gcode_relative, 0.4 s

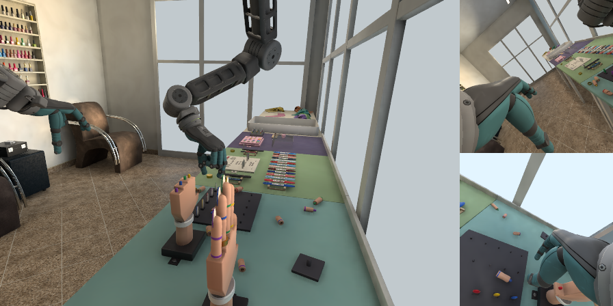R 79 -162 154, 0 -1 -100, -94 -35 0, 19, tips 15 23 124, 16 72 125, 6 43 74, -10 40 66. L 331 132 247, 21 -26 -94, -59 74 -34, 96, tips 15 12 123, 24 -105 124, 6 -106 125, -10 -40 66. Camera -503 283 425, 72 -63 -28, -66 -75 2

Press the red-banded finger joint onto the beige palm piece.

T1 G91 G1 X33.5 Y-67.1 Z-26.2 A0.0 B0.1 C-7.1 S17.9
T1 M100 (thumb) 0.4 0.5 -0.5
T1 M100 (index) 0.2 -2.0 -0.5
T1 M100 (middle) 0.0 0.0 -1.1
